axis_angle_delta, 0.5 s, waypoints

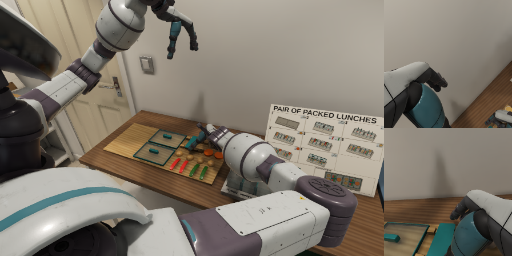R 724 196 47, -17 68 -71, 96 26 2, 75, tips 22 -8 153, 22 120 156, 8 54 93. L 720 240 488, 0 0 -100, -100 0 0, 119, tips 22 14 152, 30 -130 154, 6 -130 154. Base. Camera 88 -388 716, 59 57 -57, 66 -75 -6

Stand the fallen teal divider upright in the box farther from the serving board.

right position: 0.0 0.0 -1.4; gripper: 7.5; index: 0.0 0.5 -0.2; middle: 0.0 0.0 0.0
left position: 0.0 0.0 0.0; rotation: -0.96 0.26 0.11 0.2
base: 0.0 0.0 0.0
